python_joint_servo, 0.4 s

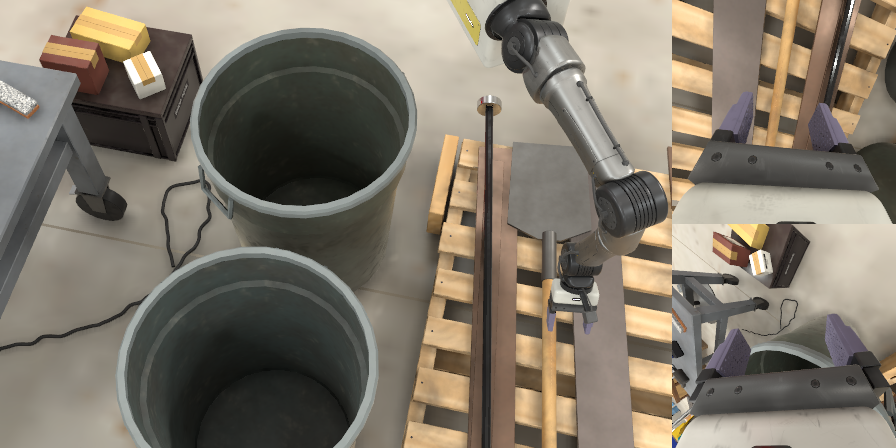R joints 84 62 -86 143 55 -107 164, 405 -293 710, 46 -34 -82, -89 -11 -45, 94. L joints 27 93 -118 107 -21 -44 -8, 64 636 379, 22 45 -86, 90 -44 0, 70. Torso joints 9. Base. Camera 770 1202 2274, -14 -46 -88, -94 34 -3
right.servo_j([1.463, 1.079, -1.507, 2.492, 0.960, -1.860, 2.865])
right.gripper.move(0.094)
left.servo_j([0.469, 1.618, -2.060, 1.869, -0.360, -0.769, -0.143])
left.gripper.move(0.070)
torso.move(0.009)
base.move(0.000, 0.000, 0.000)

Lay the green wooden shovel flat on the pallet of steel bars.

finish()
